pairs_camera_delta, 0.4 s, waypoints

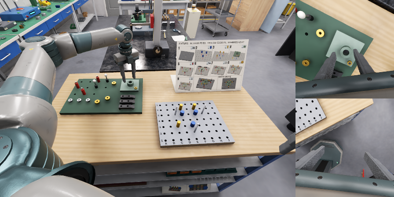R 429 160 339, 0 71 71, 86 36 -36, 128. L -114 -124 826, 0 70 71, 82 -40 40, 56. Base. Head 31 45. Camera 578, 0 -71 -71

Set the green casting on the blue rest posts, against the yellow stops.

R: position x=+0 y=+0 z=+0 | L: position x=+6 y=+24 z=+23 rotation rx=+0.0 ry=+0.0 rz=+0.0 | base forward=+0 left=+0 turn_left=+0.0
